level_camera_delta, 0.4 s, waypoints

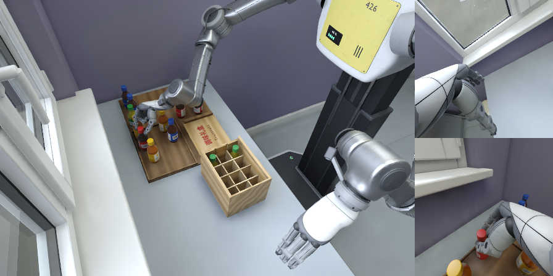R -260 840 763, -33 82 -47, -81 0 58, 18, tips 15 26 134, 16 75 135, 7 47 81, -11 44 71. L 216 632 245, 0 100 0, 81 0 58, 104, tips 9 10 133, 25 -112 135, 7 -113 135, -11 -113 131. Base. Camera 964, 0 76 65, 100 0 0

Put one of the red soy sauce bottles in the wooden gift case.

R500500500500500500490t501508500i500492500m500500500r500500499 L500500500500500500500 B500500500
